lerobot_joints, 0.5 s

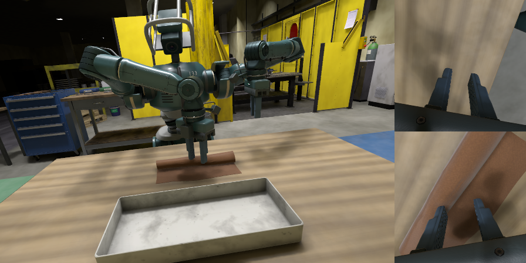R joints 113 9 -116 85 -65 72 -63, 469 -3 901, 1 0 -100, 77 64 1, 39. L joints 130 59 -114 122 -68 89 -37, 364 238 983, 0 0 -100, -99 10 0, 25. Torso joints 308. Base. Camera 1004 -79 1172, -93 14 -33, 18 98 -9
{"right_j1.pos": 112.6, "right_j2.pos": 9.1, "right_j3.pos": -115.5, "right_j4.pos": 85.4, "right_j5.pos": -65.1, "right_j6.pos": 71.8, "right_j7.pos": -62.6, "right_grip.pos": 35, "left_j1.pos": 129.7, "left_j2.pos": 58.7, "left_j3.pos": -114.2, "left_j4.pos": 121.8, "left_j5.pos": -67.9, "left_j6.pos": 88.8, "left_j7.pos": -37.1, "left_grip.pos": 22, "t1.pos": 308.1, "forward.pos": 0.0, "left.pos": 0.0, "turn_left.pos": 0.0}

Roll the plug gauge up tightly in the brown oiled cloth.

{"right_j1.pos": 115.0, "right_j2.pos": 10.1, "right_j3.pos": -115.0, "right_j4.pos": 90.2, "right_j5.pos": -64.7, "right_j6.pos": 71.3, "right_j7.pos": -59.2, "right_grip.pos": 35, "left_j1.pos": 129.7, "left_j2.pos": 58.7, "left_j3.pos": -114.2, "left_j4.pos": 121.9, "left_j5.pos": -67.9, "left_j6.pos": 88.8, "left_j7.pos": -37.1, "left_grip.pos": 22, "t1.pos": 308.1, "forward.pos": 0.0, "left.pos": 0.1, "turn_left.pos": 0.0}
